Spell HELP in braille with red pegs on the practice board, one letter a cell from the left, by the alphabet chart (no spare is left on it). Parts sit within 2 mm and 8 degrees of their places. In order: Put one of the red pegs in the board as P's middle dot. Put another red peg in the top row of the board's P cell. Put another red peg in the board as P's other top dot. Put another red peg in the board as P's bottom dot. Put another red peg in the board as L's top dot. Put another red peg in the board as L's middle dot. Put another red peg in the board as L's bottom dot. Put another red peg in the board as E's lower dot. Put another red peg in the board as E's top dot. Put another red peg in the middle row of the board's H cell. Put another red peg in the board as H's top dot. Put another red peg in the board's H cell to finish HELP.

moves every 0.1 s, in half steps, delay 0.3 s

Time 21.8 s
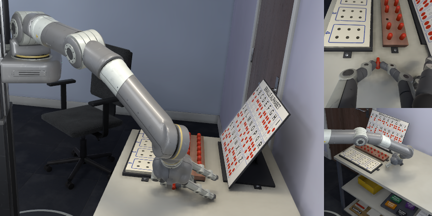C519 R519648495511579561599497485007t500484676i530621660m500514678r470619662e446551514

R500502500i500492506r500493505
Ri500492505
hold
Ri500497502r500496503
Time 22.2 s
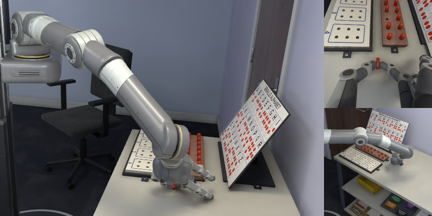C519 R520648495512579560599497485007t500484675i530612667m500514678r470613667e446551514

Ri500496502
hold
Ri500498501
Ri500497501
hold
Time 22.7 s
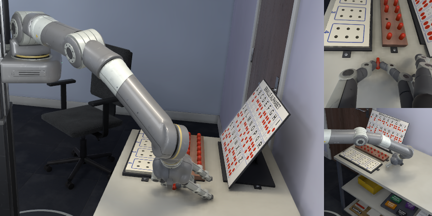C519 R520648495512579560599496485006t500484675i530604672m500514678r470611668e446551514

R498496504
R498486504i500496502
R497474501i500495502
R500464500t500502500i500499500m500498500r500502499
R500458500m500498500
R499460502t500499502i500529481m500502503r500517486
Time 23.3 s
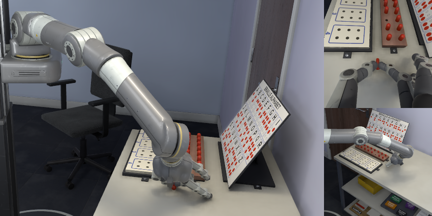C519 R519646495512579560599497485000t500488674i530598675m500508675r470608671e446547514

R499474502t500502501m500499502
Rt500503501m500498501
Rt500501500i500507494m500498500
R500500500t500503499i500499500m500494498r500500501
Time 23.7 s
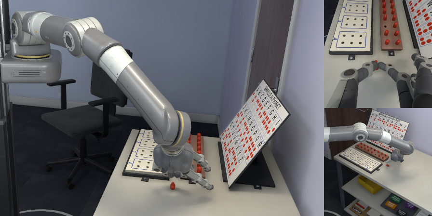C519 R520637495512579560599497485000t500487675i530611667m500510677r470616665e446540513

R500502500t500500499i500499501m500497498r500499501
R499504502498500499500t500494499i500501500m500506499r500500501
R499510502496500498500t500487500m500513500r500501499
R498514499495500497500t500487500i500501499m500514500
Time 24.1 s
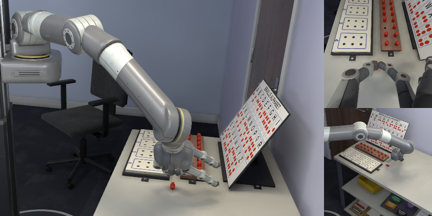C519 R519637495512579560599497485000t500488676i530623658m500509678r470624657e446541514

R497518501493500496500m500510501r500501499
R499520502491500495500i500502498r500504496
R497522501490500497500i500503497r500504496
R497522501492500498500m500501500
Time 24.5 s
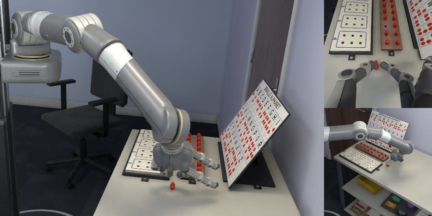C519 R519639495512580559599496485016t500479676i530623658m500518678r470622659e445539513

R498520499493500496500
R498518499493500496500r500503497
R497514501495500497500r500503497
R499510502496500498500
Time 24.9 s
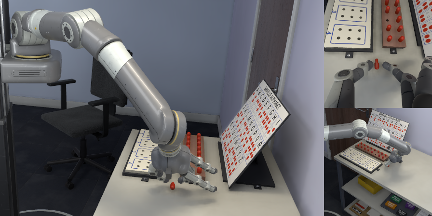C519 R519645495515583553599492486025t500474676i530622659m500523678r470622660e445535513

hold
Rr500503497
hold
hold
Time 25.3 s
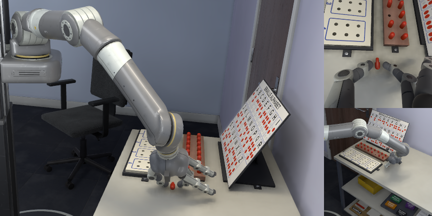C519 R519647495516585550598490486026t500474676i530622659m500523678r470621660e444534513

R500494500497500501500t500493501m500506500r500503497
R500486500497502501500t500488501m500510500
R499476502494508504500t500489500r500503497
R499472502490514506500t500494500r500503497
R500476504487520509500r500503497
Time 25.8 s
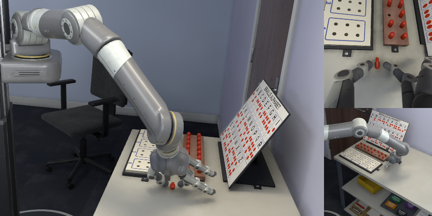C519 R519647495516586549598490486031t500472676i530622659m500526678r470619662e444533514

R500484504485522512500r500503497
R502488505484524514500
R502492505482524513500
R501496507482524513500
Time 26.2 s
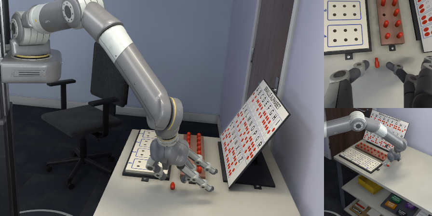C519 R518642495517590540596494474046t500464676i530622659m500533678r470617664e444522517

R501498507482524513500
R502500505482524513500r500506495
R502500505482522513500
R502498505482522513500
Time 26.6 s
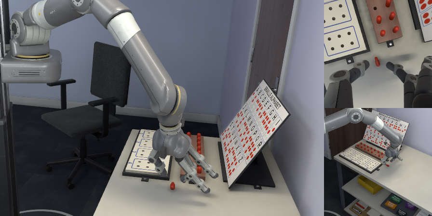C519 R519640496513597523589499454046t500464676i530622659m500533678r470616665e450511528

R503498504482524513500r500505496
R500500504482524513500r500505496
R502500505484526514500r500505496
R503500504491538509500r500504496
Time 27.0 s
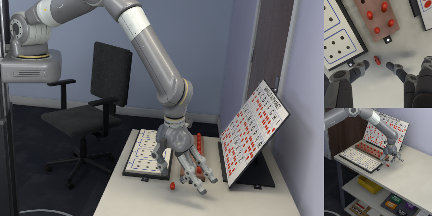C519 R519640497506600508579500438046t500464676i530622659m500533678r470619662e457508539

R502500501496552503500
R498500499500562500500r500503497
R499500502500568500500
R500500500500566500500r500503497
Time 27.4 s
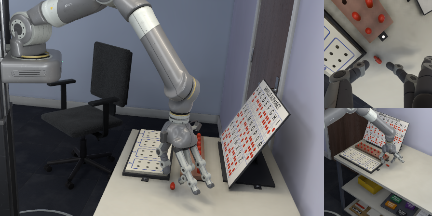C519 R519640497500600500557500418046t500464676i530622659m500533678r470622660e462509548

R500500500500558500500r500504496
R500504500500546500500
R500508500500536500500
R500514500500524500500
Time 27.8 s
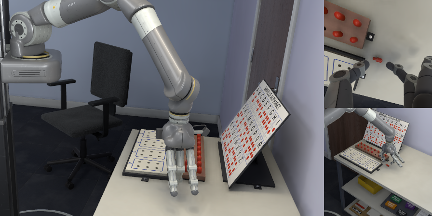C519 R519640497500600500510500401046t500464676i530622659m500533678r470621660e465510553

R500520500500512500500
R500522500500504500500
R500522500
R498518499
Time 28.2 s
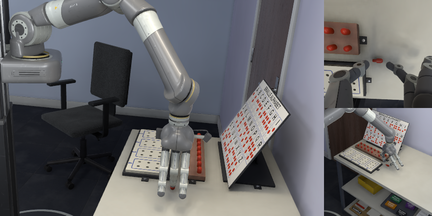C519 R519643497500600500490500401046t500464676i530622659m500533678r470621660e466513554

R500510500498500499500
hold
hold
hold
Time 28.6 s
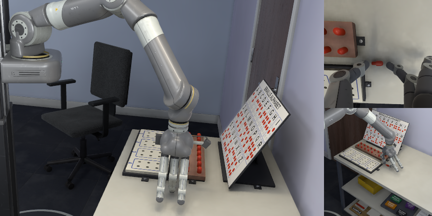C519 R519647497500600500489500401046t500464676i530622659m500533678r470621660e467515554

R498502499t500505500i500502498m500495500r500504497
R498504499
R498504499t500506500m500495500
Rt500505500i500503497m500495500
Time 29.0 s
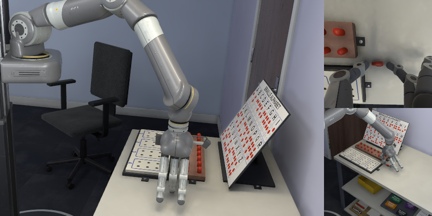C519 R519647497500600500489500401045t500464676i530622659m500533678r470622660e467515554

R500502500t500502499m500497499
Rt500505499i500500499m500492498r500495504
Rt500502500i500504497m500498500r500499500
Rt500505499i500502498m500494499r500497503
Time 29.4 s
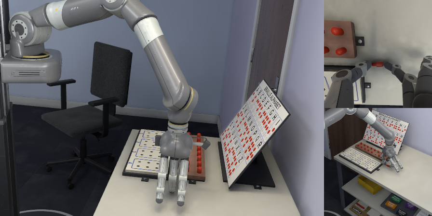C519 R519648497500600500489500401034t500470676i530621660m500527678r470625657e467516554

Ri500499501r500493505
R500498500t500505499i500495504m500493498
R500494500t500505499i500495504m500493498r500492506
R500488500i500495504r500492505
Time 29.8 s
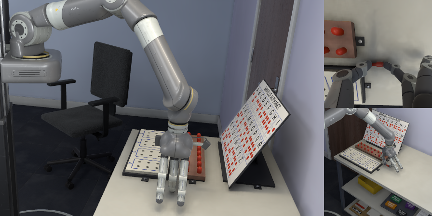C519 R519648497500600500489500401030t500471676i530619662m500525678r470621660e467516553

R500480500t500505499i500496503r500492505
R499474502r500492505
R498476504i500498501r500494504
R495482509r500494503
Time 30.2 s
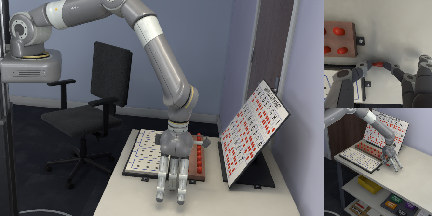C519 R519646497500600500489500401030t500472676i530613667m500525678r470610668e467514554

R494488521r500495503
R492492534i500497502r500497502
R489498544t500504499i500496503m500494498r500500501
R487502547i500496502r500501500
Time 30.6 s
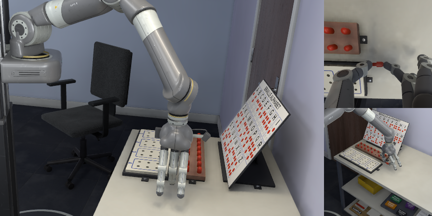C519 R518641499500600500489500401030t500472676i530611668m500525678r470602672e466510556

R485504546i500499500r500501499
R488504541r500501499
R490504529i500497501m500493498
R495504515t500505499i500495503r500499500
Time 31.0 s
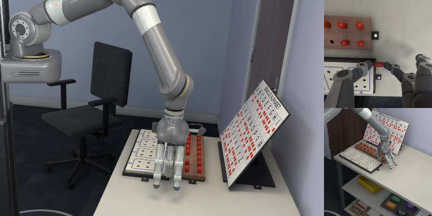C519 R515642509501600499489499401030t500472676i530606671m500525678r470602673e465505562

Ri500495503r500498501
R501500503502500501500i500496502
hold
R500500500
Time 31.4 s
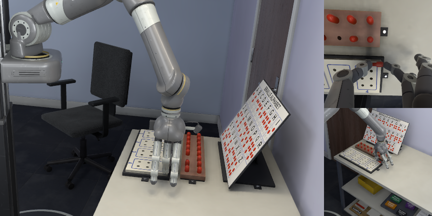C519 R514642514500600500489500401030t500472676i530603672m500525678r470602672e465503564

Rt500504499i500502499m500494499r500501499
R497502501i500504498r500503499
R496504503t500503499i500505498m500495499r500504498
R495504504i500504498r500504498
R496502503t500502499i500505497m500496499r500505497
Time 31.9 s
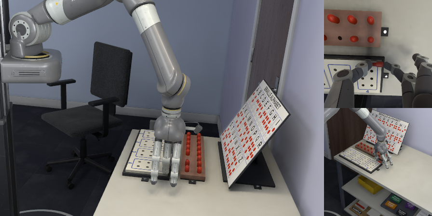C519 R514642514500600500489500401030t500472676i530601673m500525678r470601673e465503564

Ri500506496m500497499r500506496
R499502502t500501499i500504497m500498499
Rt500501500i500499501m500499500r500499501
Rt500499500i500496503m500501500r500496503
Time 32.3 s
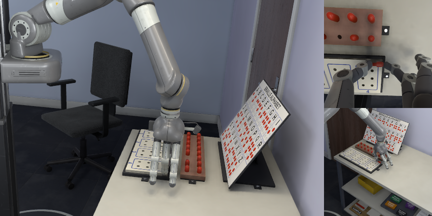C519 R513643514500600500489500401030t500472676i530607670m500525678r470607670e465503564

Rt500498500m500502500
Rt500496500m500503500
Rt500495500m500504500
Rt500494500i500509494m500504500r500509494
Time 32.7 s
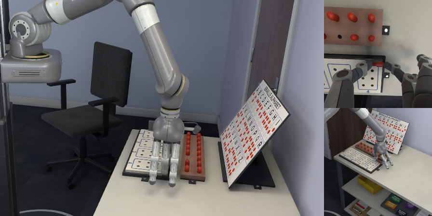C519 R513643515500600500489500401032t500471676i530607670m500527678r470607670e465503564

Ri500513491r500514490
Rt500496501i500513491r500514490
Ri500510492r500510492
R500498500i500506494r500506495
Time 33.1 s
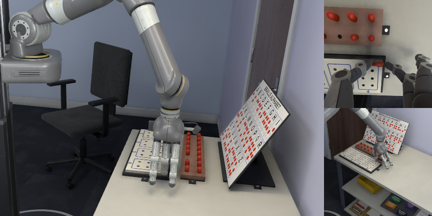C519 R513643515500600500489500401041t500467676i530610668m500531678r470610668e465503564

R500492500t500498500i500505496
R500484500t500501500i500505496r500502498
R500474500
R498470499t500502500i500503497r500501499
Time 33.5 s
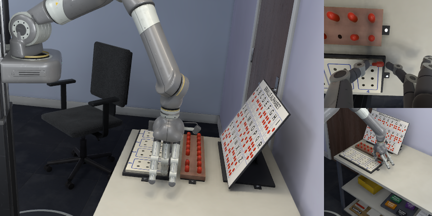C519 R513643515500600500489500401044t500464676i530621661m500532678r470623659e465503564

R500470500r500501499
R500476500
R500488500
hold
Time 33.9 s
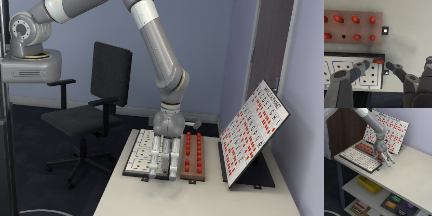C519 R513638515500600500489500401044t500465676i530625657m500532678r470624658e463500565

hold
R500500500500516500500t500505500m500495500
R500498500500534500500t500506500
R500500500500554500500t500506500m500495500
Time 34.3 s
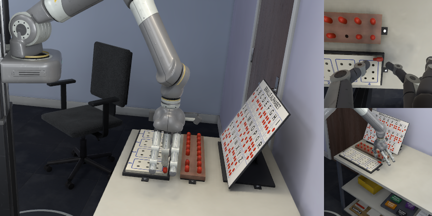C519 R513635515500600500489500401043t500466676i530625657m500532678r470624657e462498566

R500500500500570500500t500506500m500495500
R500500500500582500500t500504499i500498502m500495499r500498502
R500500500500588500500t500502500i500500501m500497500r500501500
R502500501500582500500t500501500m500499500
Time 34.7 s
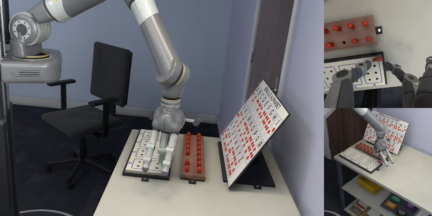C519 R513635514500600500458500409033t500471676i530625657m500527678r470624657e465500570

R500500500499568502500
R501500498508546506500
R500502496519528512500i500501499
R501502489525522513500
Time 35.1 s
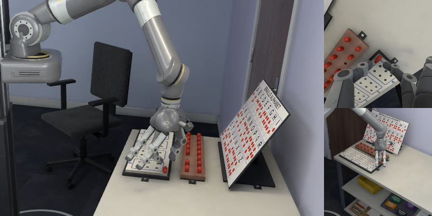C519 R513635515500600500412500452026t500474676i530624658m500523678r470624657e468504577

R500502491525520513500i500502498
R499504493525518513500
R501506494525520513500
R501508489525520513500
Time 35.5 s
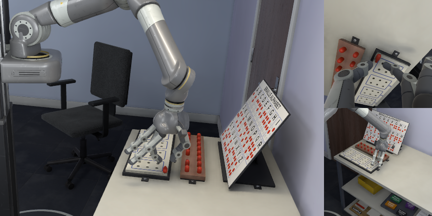C519 R513635514493599515403497474026t500474676i530623659m500523678r470623658e470512568

R500510491524520510500
R499512493524520510500
R499514493521520511500
R500518496520518510500
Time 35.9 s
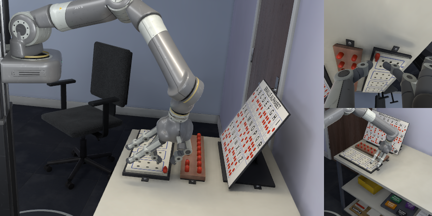C519 R513636513487594532401491487026t500474676i530623659m500523678r470623658e470520558

R501518498517514506500
R499518497512510504500
R498518499508506502500
R500516500
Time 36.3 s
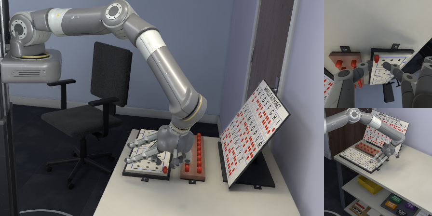C519 R513639512486585550401483501026t500474676i530623659m500523678r470623658e468535544

R500512500
R500506500500500500500
hold
hold
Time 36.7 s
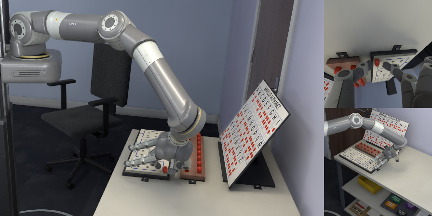C519 R513643511486582555402481504026t500474676i530623659m500523678r470623658e467539541

hold
R499502502t500502499i500502498m500497499r500501499
Rt500505499i500499500m500493498r500499501
R500502500t500505500i500502498m500495500r500502498
R500502500r500502498
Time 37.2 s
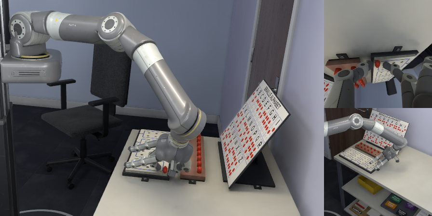C519 R513644511486582555402481504026t500474676i530623659m500523678r470623658e467540541

Rt500504500m500498501
Rt500504500m500496500
Rt500505500m500496500
Rm500495500
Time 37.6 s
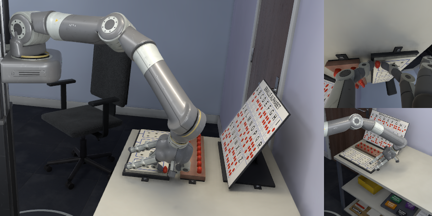C519 R513644511486582555402481504017t500479676i530621661m500518678r470622659e467541541

Rt500501500m500497499
Rt500503498i500500499m500492497r500500499
Rt500506497i500496503m500488495r500495504
Ri500493506r500492506
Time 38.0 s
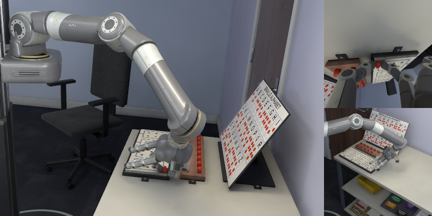C519 R513644511486582555402481504012t500482676i530621660m500517679r470622660e467541541

Ri500494505m500490496r500493505
Rt500503499i500496503m500494498
Ri500499501m500495498r500502498
Ri500502499r500506496
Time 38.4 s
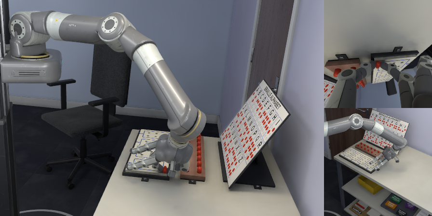C519 R513644511486582555402481504010t500482675i530614666m500516678r470612668e467541541

Ri500503498r500508495
hold
hold
R500494500
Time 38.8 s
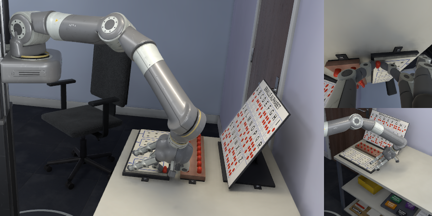C519 R513644511486582555402481504011t500482675i530612668m500516678r470608670e467541541

R500488500
R500480500
R500476500
R500478500
